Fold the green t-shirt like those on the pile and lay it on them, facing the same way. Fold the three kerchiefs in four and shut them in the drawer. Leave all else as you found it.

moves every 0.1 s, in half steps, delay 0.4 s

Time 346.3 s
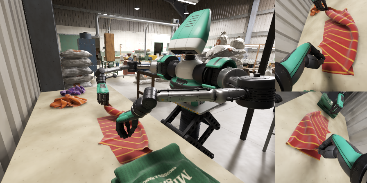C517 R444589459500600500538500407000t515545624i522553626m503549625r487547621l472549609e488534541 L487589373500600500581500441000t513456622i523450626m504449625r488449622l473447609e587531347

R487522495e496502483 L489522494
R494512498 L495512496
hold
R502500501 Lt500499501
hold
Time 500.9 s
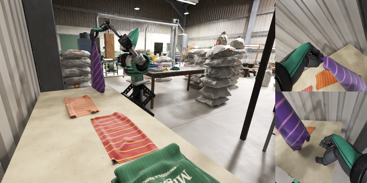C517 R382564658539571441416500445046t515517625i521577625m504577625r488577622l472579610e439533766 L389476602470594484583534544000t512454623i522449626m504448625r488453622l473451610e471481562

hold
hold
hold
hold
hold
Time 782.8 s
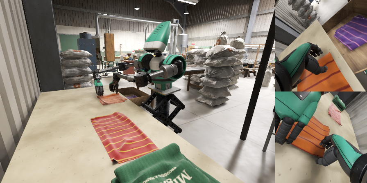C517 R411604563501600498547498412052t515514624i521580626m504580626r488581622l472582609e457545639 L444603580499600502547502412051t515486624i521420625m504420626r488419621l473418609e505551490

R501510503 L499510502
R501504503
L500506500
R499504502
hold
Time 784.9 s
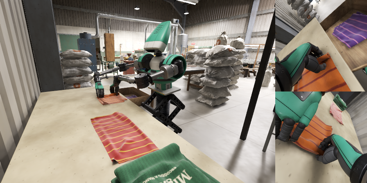C517 R414609560501600497547497412025t515525625i521565626m504565625r488564622l472566609e457547638 L446608578499600502547502412024t515475624i521436625m504436625r488436621l472432609e507553488

R503506493t500509499i500494500m500495500r500494499l500494500 L503508493t501494500i500506500m500506500r500505500l500506500
R504506495t500504499i500493499m500494500r500494500l500494500 L504508491t500494500i500507499m500507499r500505500l500506500
R504508495i500492499m500494500r500495500l500494500 L504508491t500493500i500507499m500507499r500505500l500506500
Rm500494500r500495500 Lt500492499i500503499m500507499r500506500l500506500
Rm500494500 Lt500496499m500507499r500506500l501505500
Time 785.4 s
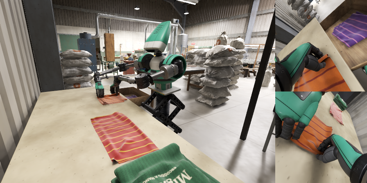C517 R414609559501600497547497412014t515527625i521555626m504556626r488554622l472556609e457547637 L446608577498600502547503412010t515469625i521444626m504443626r488444622l472442609e507553486

Rt501522495i499493497m501496498 Lt502479494i499512496m500507497
Rt503537487i498486494m501494496 Lt504464485i498518492m501511494
Rt505546479i498480490m501491494 Lt506454477i497523489m501513492
R498506499
Rt504541479
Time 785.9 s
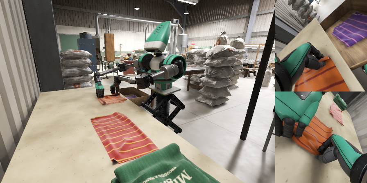C517 R415609558501600497547498412008t515525625i521548625m504548626r487548622l472549610e457547637 L447608576498600503547503412005t514469626i521449626m504449627r487451623l472450610e508553486

Rt504542479i497480489m501490495 Lm497510494
hold
hold
Rt504541479
hold
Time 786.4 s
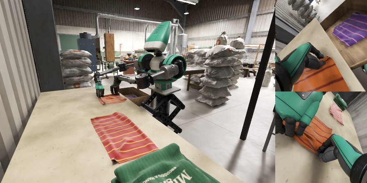C517 R415609558501600498547498412000t516533625i520546624m504547624r488547622l472549609e457547637 L447607575498600502547503412000t515465625i522451625m508451625r487452623l473451610e508553485

R501502498 L503506499
R501492496 L503498497
R502478494 L503484493
R504464491 L505468491
R507454488 L509456488r500501499
R509450486 L509452486e500472478
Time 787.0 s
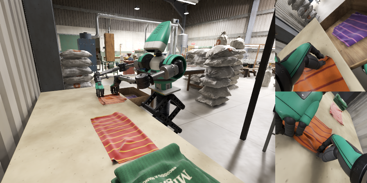C517 R415609558501600498547498412000t517533625i521547625m508548625r488547622l472549609e457547637 L447607575499600502547503412000t515465625i522450625m507451625r487452623l473451610e507553485

R508450484 L508450484
R510454480 L509452482
R511452476499500502500 L513452477
R516454476499500504500e495480496 L516454474
R517456472 L515454472
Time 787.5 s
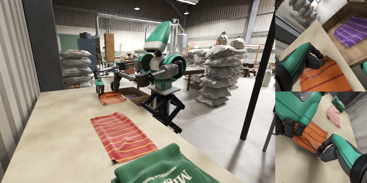C517 R417597555501600498547498412000t517533625i521547625m508548625r488547622l472549609e456543638 L449596572499600502547503412000t515465625i522450625m507450625r487453622l473451610e508547480

R518456470497500501500 L515456472
R518458470497500501500 L515458472
R515456472497498503500 L515456472
R514454473 L514454473
R516452476499500504500 L514454475
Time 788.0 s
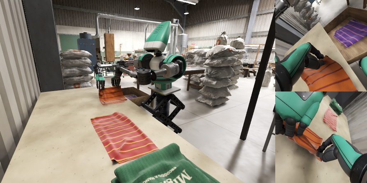C517 R420584548499600497547498412000t517533625i521547625m508548625r488547622l472549609e455539636 L452583565499600502547503412000t515465625i522450625m507450625r487453622l473451610e510542472

R515454478 L513454477501500498500
R512452479499500504500 L512452479501500496500e508476484
R512450481496500505500 L512452481e508474486
R511450483 L509450482501500496500e506478489
R511450483499500504500 L509450482
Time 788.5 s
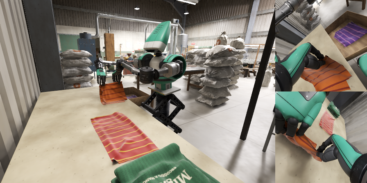C517 R424573541496600495547498412000t517533625i521547625m508548625r488547622l472549609e454536634 L456573558499600502547503412000t515465625i522450625m507450625r487453622l473451610e513539467

R511450483499500504500 L509450482501500496500
R510450485496500505500 L510452485
R508454486 L507456488501500498500
R506462489499500504500 L506462489501500498500
R505470493 L505470491501500498500
